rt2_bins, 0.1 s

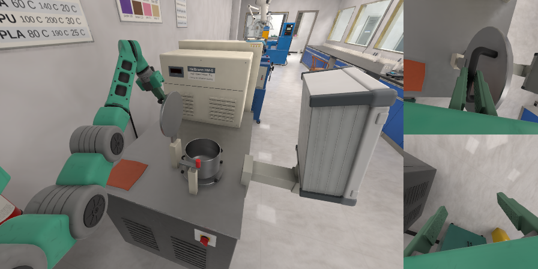R 378 -139 973, 0 0 -100, 0 -100 0, 104. L 396 812 1246, 43 5 -90, 68 -67 29, 14. Base. Head 63 35. Camera 239 79 1543, 37 74 -57, 89 -45 0

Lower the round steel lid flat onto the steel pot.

0 128 128 128 128 128 128 0 140 117 127 130 131 128 255 128 128 128 128 128
